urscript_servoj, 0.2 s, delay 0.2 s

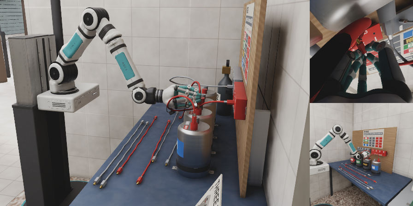R joints 16 35 114 -19 -62 -1, 768 -135 278, 100 0 2, -2 18 98, 10, tips 0 -9 150, 26 -8 146, 15 15 147, 0 9 150, 0 1 147. Torso joints 605. Base. Camera 868 -1380 635, -21 93 -29, 97 23 0
servoj([0.2875, 0.6066, 1.9935, -0.3244, -1.0770, -0.0118])
rq_move(238)
set_thumb([0.000, -0.009, 0.150])
set_index([0.026, -0.008, 0.146])
set_middle([0.015, 0.015, 0.147])
set_ring([0.000, 0.009, 0.150])
set_little([0.000, 0.001, 0.147])
set_torso([0.605])
set_base([0.000, 0.000, 0.0000])

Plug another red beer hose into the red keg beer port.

servoj([0.2871, 0.6343, 1.9885, -0.3190, -1.1020, -0.0027])
rq_move(198)
set_thumb([0.000, 0.023, 0.127])
set_index([-0.005, 0.002, 0.127])
set_middle([-0.009, -0.013, 0.122])
set_ring([0.021, -0.030, 0.117])
set_little([0.034, 0.011, 0.118])
